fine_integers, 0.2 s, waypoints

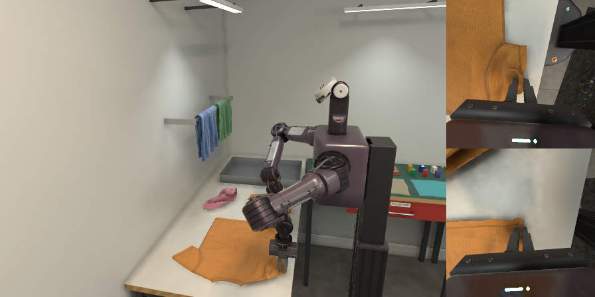R 313 -161 816, 0 0 -100, -100 0 0, 6. L 239 159 815, 0 0 -100, -100 0 0, 12. Base. Camera 151 1306 1713, 26 -92 -31, -96 -26 -4
31291,-16124,81568,-22208,22211,-11,648,23904,15948,81480,-22202,22174,38,1209,0,0,0

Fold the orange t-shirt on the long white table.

31583,-16088,81415,-22188,22215,-16,764,24294,16045,81238,-22210,22185,62,609,7,1,3
